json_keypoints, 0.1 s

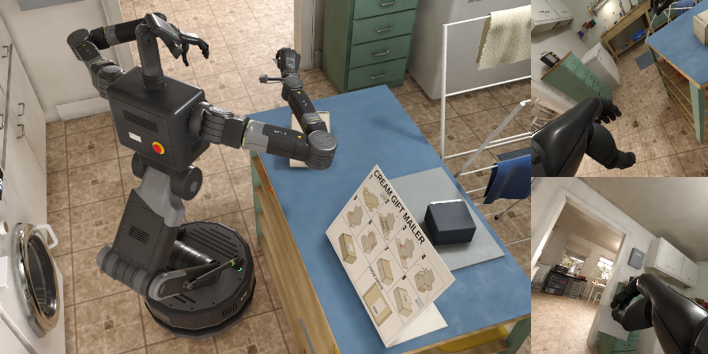R 510 -157 228, 55 62 -56, 61 15 78, 0, tips 15 40 124, 24 51 125, 6 52 124, -10 43 56, -22 42 51. L 440 199 150, 5 -9 -99, -86 50 -9, 70, tips 15 -4 124, 21 -89 125, 4 -90 125, -12 -90 121, -27 -90 108. Base. Camera -946 -1061 1412, 56 39 -73, 53 -85 -4
{"right": {"points": [443.8, -231.0, 295.3, 503.9, -158.2, 220.5, 516.2, -155.1, 236.0], "thumb": [14.7, 39.8, 123.8], "index": [24.0, 51.4, 125.2], "middle": [5.8, 51.7, 123.7], "ring": [-10.1, 43.1, 55.9], "little": [-22.1, 41.8, 50.7]}, "left": {"points": [433.6, 209.1, 269.5, 401.2, 221.1, 146.0, 478.8, 176.3, 154.1], "thumb": [15.2, -4.4, 124.5], "index": [20.9, -89.3, 125.1], "middle": [3.9, -89.5, 125.5], "ring": [-12.2, -89.6, 121.5], "little": [-27.4, -90.3, 108.3]}, "base": [0.0, 0.0, 0.000]}

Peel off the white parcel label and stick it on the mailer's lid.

{"right": {"points": [442.6, -231.0, 294.7, 502.8, -158.2, 219.9, 515.0, -155.2, 235.5], "thumb": [14.7, 45.4, 121.9], "index": [22.6, 48.5, 124.5], "middle": [5.4, 47.9, 121.9], "ring": [-10.2, 43.3, 55.8], "little": [-21.8, 41.8, 50.6]}, "left": {"points": [432.8, 209.0, 269.8, 400.6, 220.9, 146.3, 478.2, 176.1, 154.6], "thumb": [15.4, -4.5, 124.5], "index": [20.9, -89.2, 125.1], "middle": [3.8, -90.2, 125.7], "ring": [-12.2, -89.8, 121.4]}, "base": [-1.7, 6.2, -0.095]}
